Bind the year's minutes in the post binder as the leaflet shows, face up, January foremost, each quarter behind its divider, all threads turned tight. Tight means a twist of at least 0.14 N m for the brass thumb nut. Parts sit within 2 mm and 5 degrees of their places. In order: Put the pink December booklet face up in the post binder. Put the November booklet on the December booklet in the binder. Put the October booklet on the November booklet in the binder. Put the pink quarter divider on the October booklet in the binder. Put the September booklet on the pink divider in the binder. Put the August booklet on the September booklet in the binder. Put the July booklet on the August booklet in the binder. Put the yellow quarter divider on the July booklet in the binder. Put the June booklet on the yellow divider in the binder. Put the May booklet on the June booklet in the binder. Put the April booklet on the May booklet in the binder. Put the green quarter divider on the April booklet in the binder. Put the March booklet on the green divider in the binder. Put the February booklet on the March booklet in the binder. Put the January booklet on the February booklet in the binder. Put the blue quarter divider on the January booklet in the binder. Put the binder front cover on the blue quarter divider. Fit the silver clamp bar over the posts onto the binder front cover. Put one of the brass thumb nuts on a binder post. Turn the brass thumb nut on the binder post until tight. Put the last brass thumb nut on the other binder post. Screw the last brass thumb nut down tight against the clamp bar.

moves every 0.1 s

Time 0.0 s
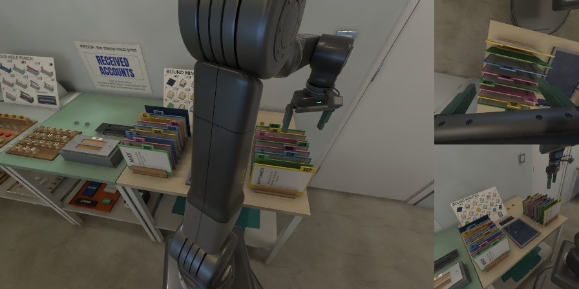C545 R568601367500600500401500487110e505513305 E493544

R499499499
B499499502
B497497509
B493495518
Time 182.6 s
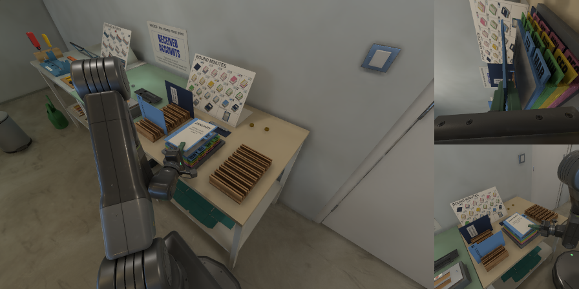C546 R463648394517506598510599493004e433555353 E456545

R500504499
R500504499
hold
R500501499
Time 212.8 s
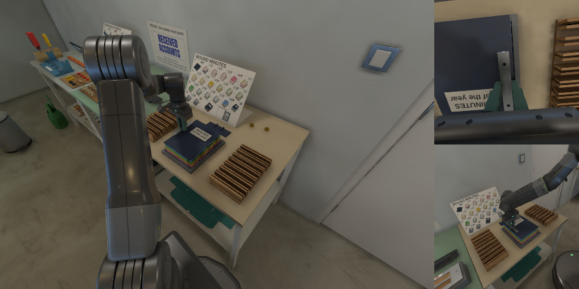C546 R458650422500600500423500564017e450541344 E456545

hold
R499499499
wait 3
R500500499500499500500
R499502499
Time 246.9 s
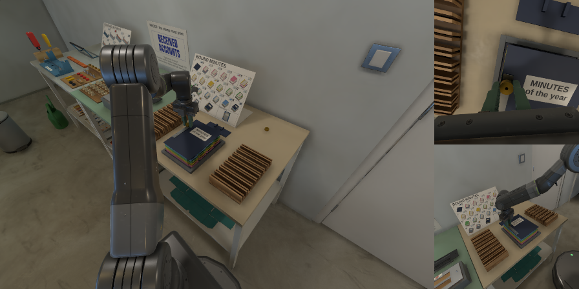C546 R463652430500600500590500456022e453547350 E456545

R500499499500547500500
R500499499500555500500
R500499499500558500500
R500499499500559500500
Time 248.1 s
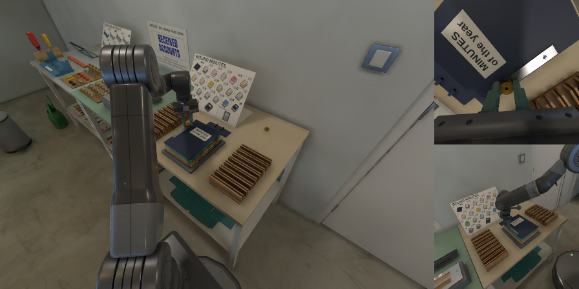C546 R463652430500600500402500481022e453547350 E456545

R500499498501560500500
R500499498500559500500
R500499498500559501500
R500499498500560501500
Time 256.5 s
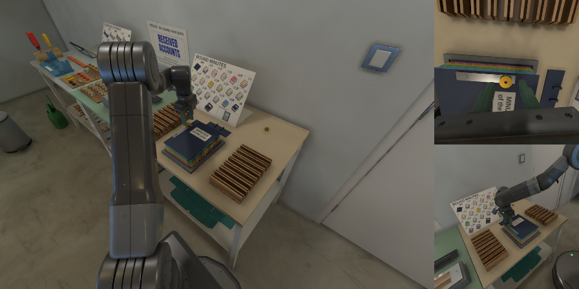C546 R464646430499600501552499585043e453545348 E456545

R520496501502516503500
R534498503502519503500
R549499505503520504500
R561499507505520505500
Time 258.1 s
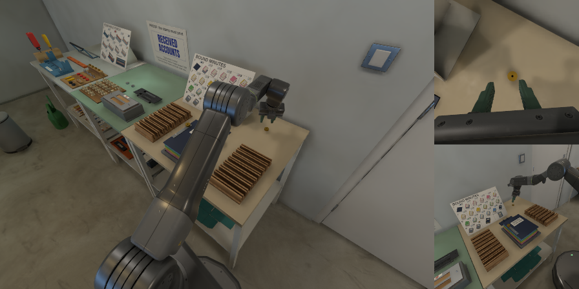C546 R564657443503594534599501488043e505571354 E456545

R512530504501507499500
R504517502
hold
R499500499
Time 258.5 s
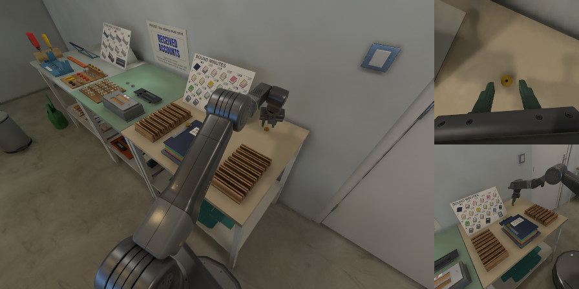C546 R566664444505594534599500484043e507577356 E456545

hold
hold
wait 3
R498499499
hold
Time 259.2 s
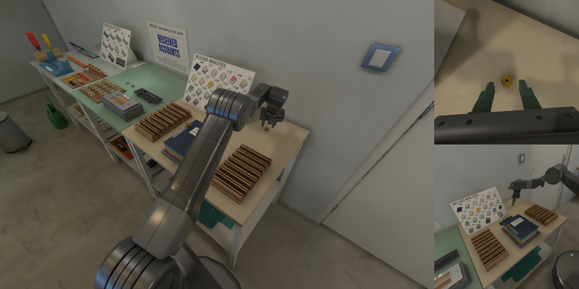C546 R566664444505594534599500484043e507577356 E456545

hold
hold
R500502501501498500500
R500506503501495500500
R501512504500493500500
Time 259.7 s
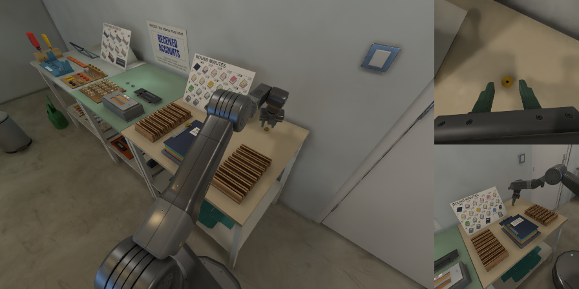C546 R566665445504594535599500488043e507579357 E456545

R500515505500493500500
R500513504
R500508503500499500460
R500504501500500500460
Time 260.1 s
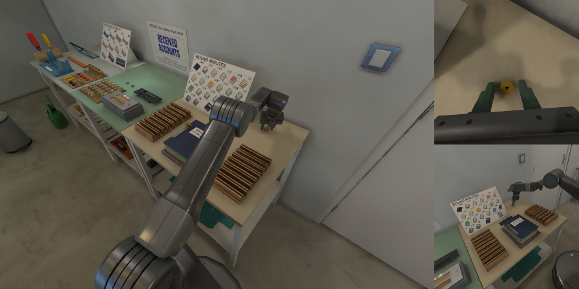C546 R566670447502594535600500494043e509585358 E456545

R499501500500500500460
hold
R499498499500500500468
hold
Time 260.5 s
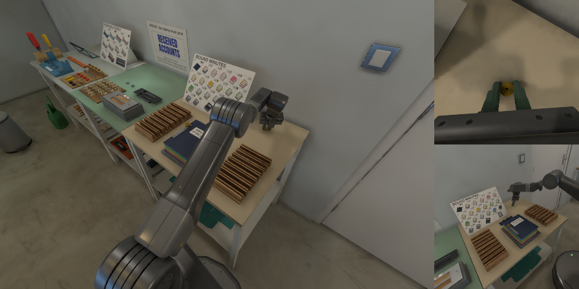C546 R566671447502594534600500494023e509586359 E456545

R500498499
R500493497
R499486494
R498472489500499500500
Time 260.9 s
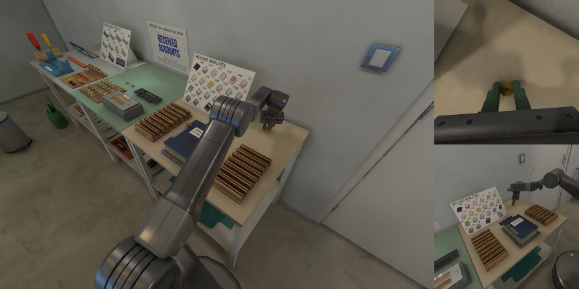C546 R566670446502594534600500494023e508583358 E456545

R497460484500498500500
R493453481500497500500
R485455480500495500500
R473465481500492500500
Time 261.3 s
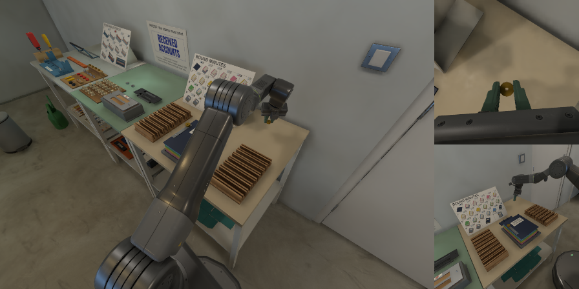C546 R563651439501594535600500498023e505566351 E456545

R461476482500491500500
R447488483499491500500
R437495483499491500500
R429499483500491500500
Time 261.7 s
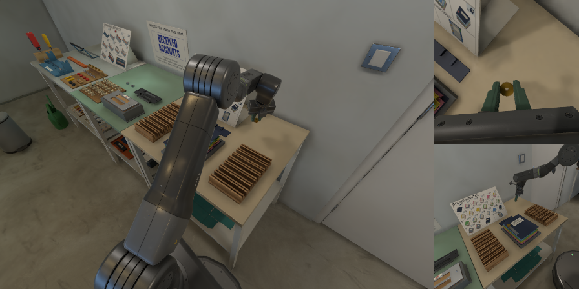C546 R546645433497594535599500510023e494549344 E456545

R425500481500491500500
R423499481500491500500
R424499481499491501500
R424499481499491501500
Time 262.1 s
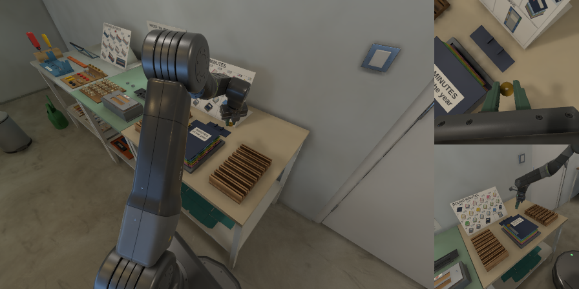C546 R514645425493594534597499523023e479536337 E456545

R424500481500491500500
R424499481500491500500
R426499481500491501500
R431499482500491501500
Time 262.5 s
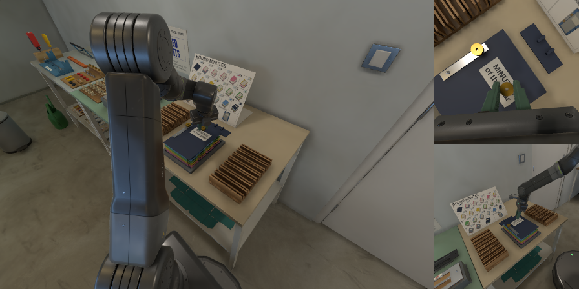C546 R478645417488594532593499537022e464529330 E456545

R437500484500491500500
R448501488500491500500
R461503491500492501500
R476505495500495501500
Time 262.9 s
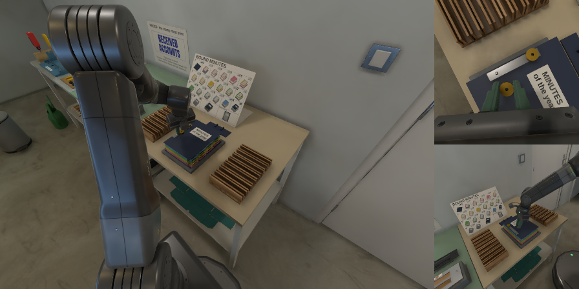C546 R456646412484594531587499549022e455527327 E456545

R486506498500497500500
R493504499500498500500
hold
hold
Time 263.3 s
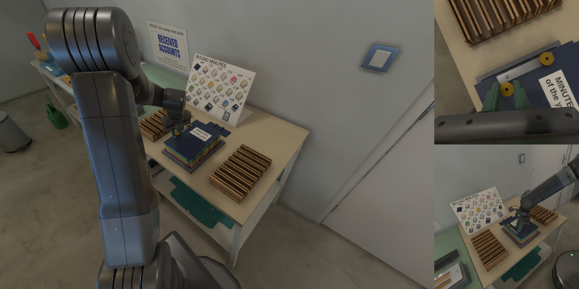C546 R452648411483594530586500551022e453527328 E456545

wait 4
R501499499
hold
hold
hold
R499499500
R498499502
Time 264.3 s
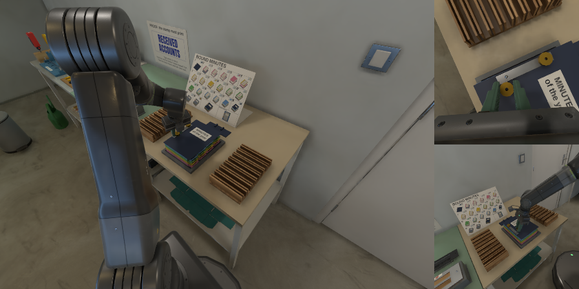C546 R452648412483594530586500551022e453528328 E456545

R497499504
R496499506
R495499507
R495500507
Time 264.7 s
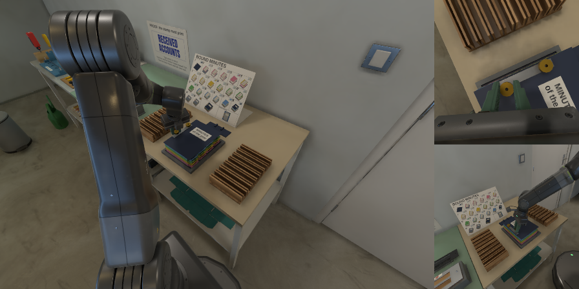C546 R451648415483594530586500551022e452529329 E456545

R497501505
R498501502
R499502500
R500503499
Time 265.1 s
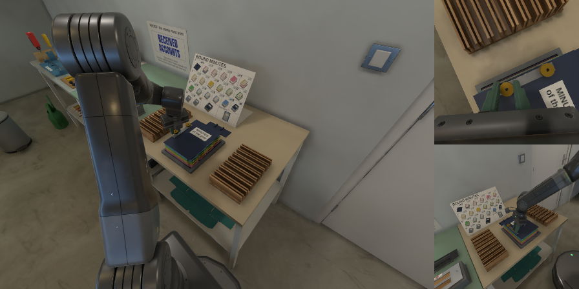C546 R450649416483594530586500551022e452530331 E456545

R500503499
hold
R500500499
hold
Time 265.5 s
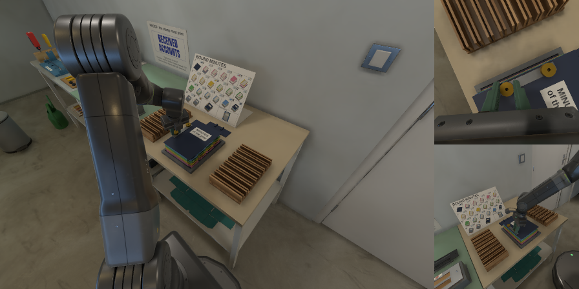C546 R450650416483594530586500551023e452530332 E456545

hold
R500499499500500500513
hold
hold
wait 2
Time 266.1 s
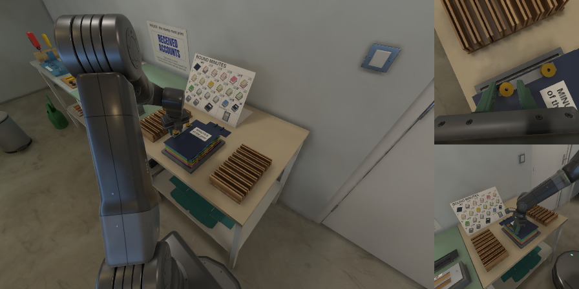C546 R450650416483594530586500551035e452530332 E456545

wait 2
R500499498499497500500
R500499498498492499500
R500500498496480496500
R499500498494468494500
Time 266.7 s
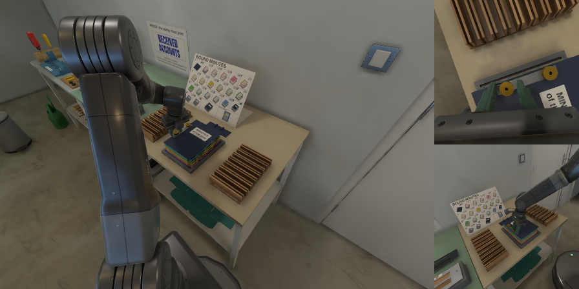C546 R450650416481595524578499563035e452531333 E456545

R499500498494457491500
R500501497494451489500
R500500497495449488500
R501500498497448488500
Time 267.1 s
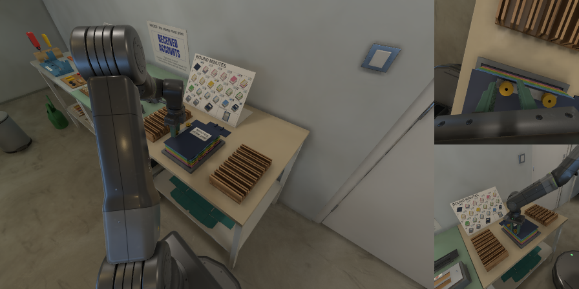C546 R450651415487599504520499598035e450536339 E456545

R501500498500448489500
R501500498502448491500
R501499498502447495500
R501499499502447497500
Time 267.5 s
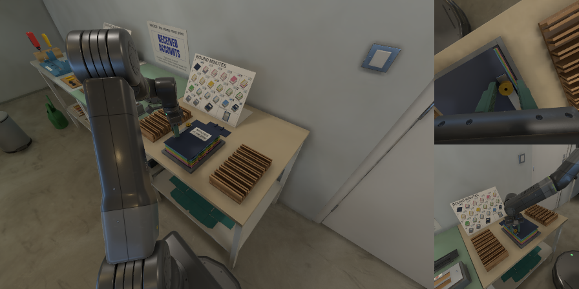C546 R450651415499600500446499584035e447537340 E456545

R500499499501447499500
R499499499500447499500
R500499499500447500500
R500499498500446500500
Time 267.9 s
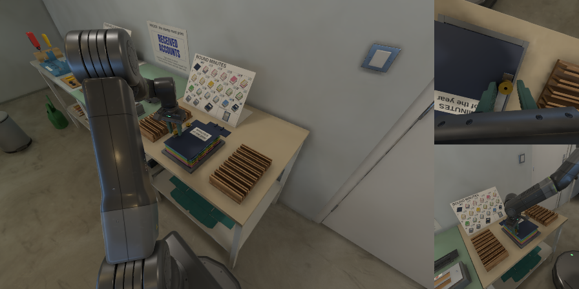C546 R450651415500600500402500521035e447537340 E456545

R500499498500446500500
R500499499500447500500
R500499499500447500500
R500499499500447499500
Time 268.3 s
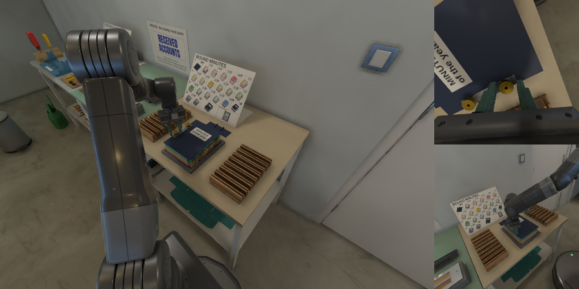C546 R450651415500600500416500446035e447537340 E456545

R500499499501446499500
R500499499500446500500
R500499498500447500500
R500499499500447500500
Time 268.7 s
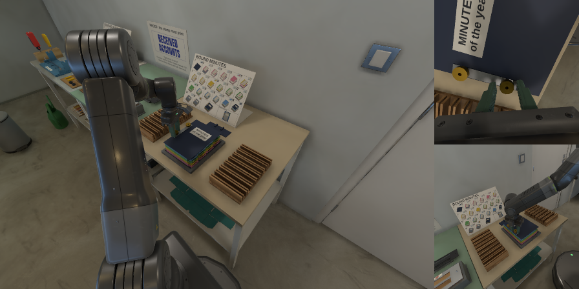C546 R450651415500600500479500402035e447537340 E456545

R500499499500447500500
R500499499500447500500
R500499498501446500500
R500499498501447500500
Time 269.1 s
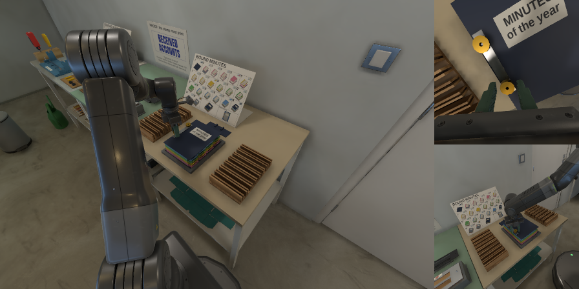C546 R450651415500600500555500416035e447537340 E456545

R500499499500452499500
R500499499500459499465
R500499499500471500500
R500499499500484500500
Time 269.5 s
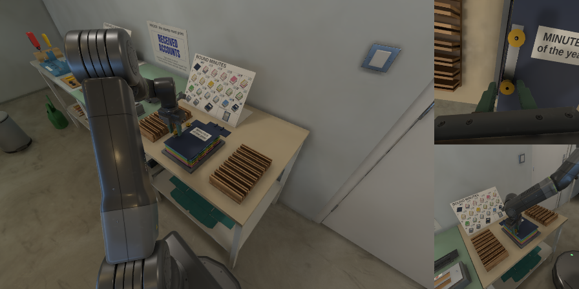C546 R450651415500600500592500461027e447537340 E456545

R500499499500494500500
hold
hold
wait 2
R499499499500516500500
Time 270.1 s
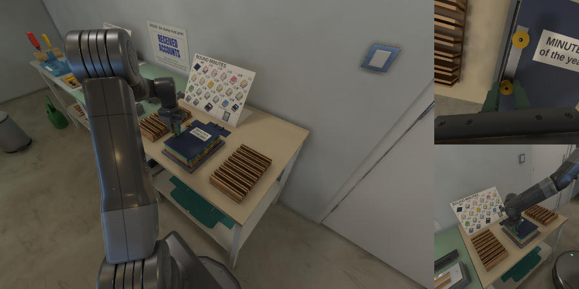C546 R450651415500600500594500466022e447537340 E456545

R499499499501533501500
R499499499501546501500
R499499499500554500500
R499499499500558500500
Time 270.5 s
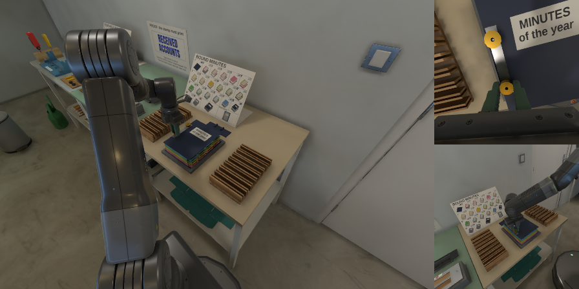C546 R450651415500600500558500418022e446537340 E456545

R499499499500559501500
R499499499501559501500
R499499499501559500500
R499499499500559501500
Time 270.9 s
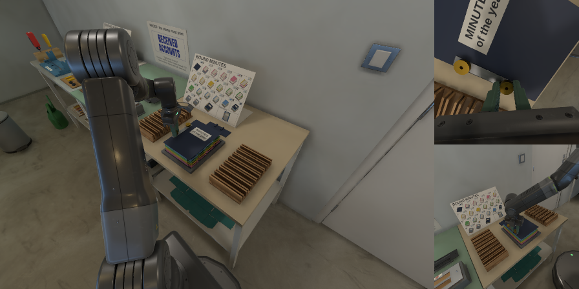C546 R450651415500600500476501403022e446537340 E456545

R499499499500559501500
R499499499500559500500
R499499499501560500500
R499499499501560501500
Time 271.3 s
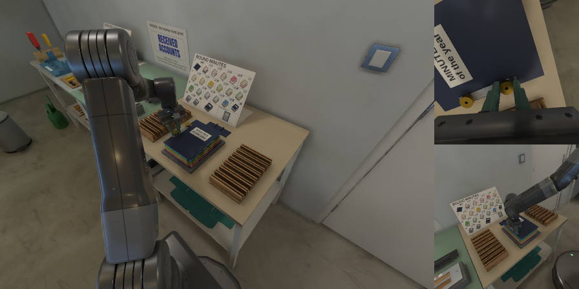C546 R450651415500600500410501456022e446537340 E456545

R499499499501559501500
R499499499500559501500
R499499499500559501500
R499499499501559501500
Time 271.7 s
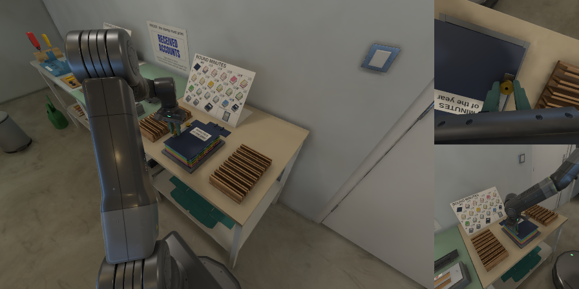C546 R450651415500600500408500539022e446537340 E456545

R499499499501559501500
R499499499500559501500
R499499499500559501500
R499499499501559500500
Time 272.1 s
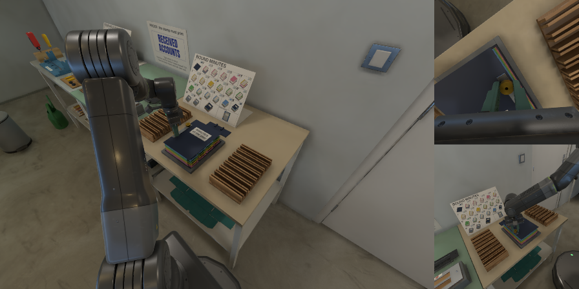C546 R450651415500600500470500595022e447538340 E456545

R499499499501559500500
R499499499501559501500
R499499499501559501500
R499499499501559501500
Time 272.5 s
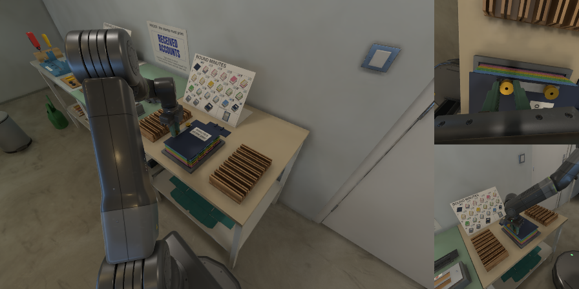C546 R450651415500600500553500585022e446537340 E456545

R499499499501555500510
R499499499501539500509
R499499499501522501500
R499499499500509501500
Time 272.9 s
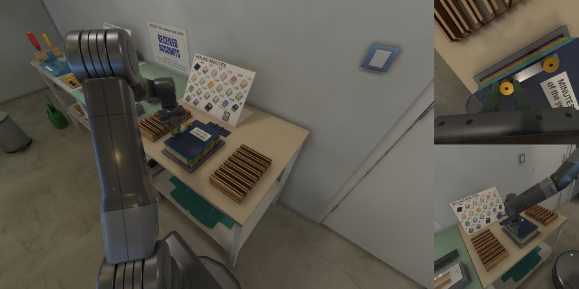C546 R450651415500600500590500544022e446537340 E456545

R500499499500503500500
hold
hold
hold
hold
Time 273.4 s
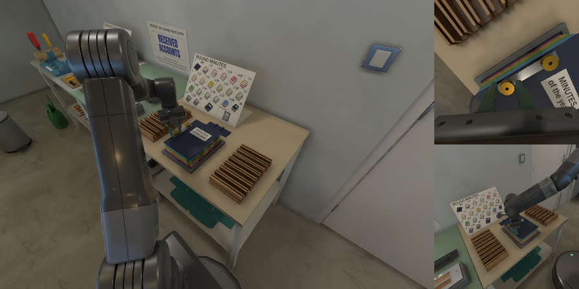C546 R450651415500600500592500539031e447537340 E456545

R500499499500484500500
R500499499500467500500
R500499498500454500500
R500499498500446500500
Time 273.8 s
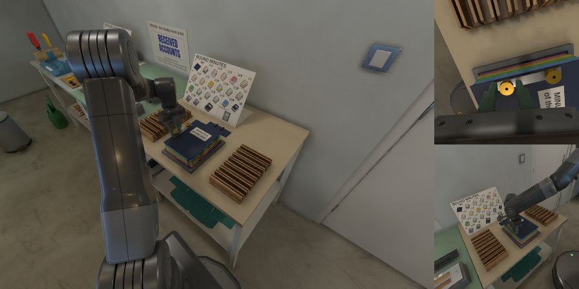C546 R450651415500600500569500573031e447537340 E456545

R500499499501442500500
R500499499501441500500
R500499499500441500500
R500499499500441499500
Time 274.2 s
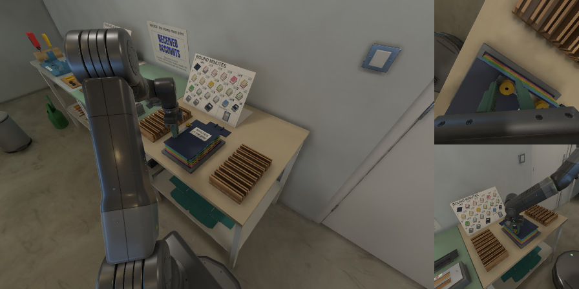C546 R450651415500600501490499599031e447537340 E456545

R500500499500442499500
R500499498500442500500
R500499499500441500500
R500499499500441500500
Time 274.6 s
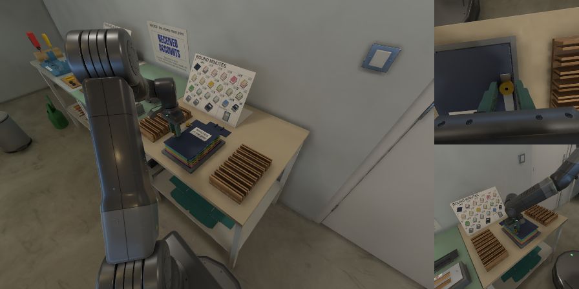C546 R450651415500600501418499557031e447537340 E456545

R500499499500441499500
R500499499500442499500
R500499499500442500500
R500499499500441500500
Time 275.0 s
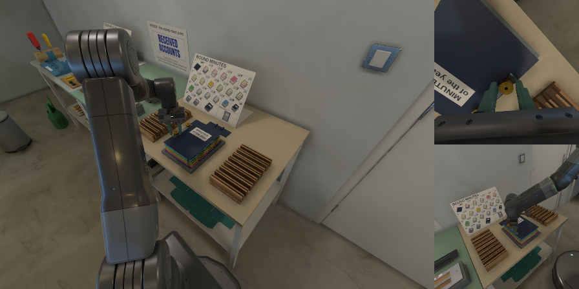C546 R450651415500600501401500486031e447537340 E456545

R500499498500441500500
R500499498500441499500
R500499499500442499500
R500499499500442500500
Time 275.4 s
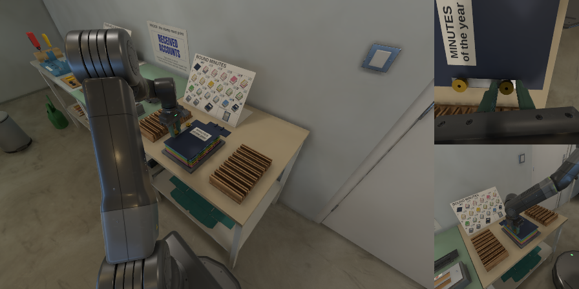C546 R450651415500600500456500410031e447537340 E456545

R500499499500441500500
R500499498500441500500
R500499498500441500500
R500499499500442500500
